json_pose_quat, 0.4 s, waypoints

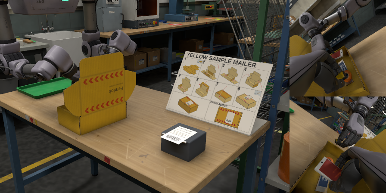R 330 -41 916, 0 3 -100, 11 99 3, 45, tips 15 13 124, 23 73 126, 5 73 126, -13 72 122, -32 67 109. L 297 82 940, 0 -3 -100, -17 98 -3, 19, tips 16 -26 124, 22 -60 126, 5 -60 125, -12 -56 122, -30 -54 109. Base. Camera 1326 -710 1342, -65 68 -33, 72 70 0
{"right": {"position": [0.330, -0.041, 0.916], "rotation": [0.002, -0.053, -0.998, -0.014], "gripper": 0.045, "thumb": [0.015, 0.013, 0.124], "index": [0.023, 0.073, 0.126], "middle": [0.005, 0.073, 0.126], "ring": [-0.013, 0.072, 0.122], "little": [-0.032, 0.067, 0.109]}, "left": {"position": [0.297, 0.082, 0.940], "rotation": [0.001, -0.087, 0.996, -0.015], "gripper": 0.019, "thumb": [0.016, -0.026, 0.124], "index": [0.022, -0.060, 0.126], "middle": [0.005, -0.060, 0.125], "ring": [-0.012, -0.056, 0.122], "little": [-0.030, -0.054, 0.109]}, "base": [0.000, 0.000, 0.000]}

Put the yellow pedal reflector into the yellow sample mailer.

{"right": {"position": [0.329, -0.042, 0.839], "rotation": [0.000, -0.054, -0.998, -0.014], "gripper": 0.030, "thumb": [0.017, 0.037, 0.120], "index": [0.022, 0.061, 0.123], "middle": [0.005, 0.065, 0.123], "ring": [-0.013, 0.069, 0.121], "little": [-0.033, 0.067, 0.109]}, "left": {"position": [0.297, 0.083, 0.940], "gripper": 0.004, "thumb": [0.018, -0.049, 0.117], "index": [0.021, -0.046, 0.121], "middle": [0.005, -0.052, 0.122]}}
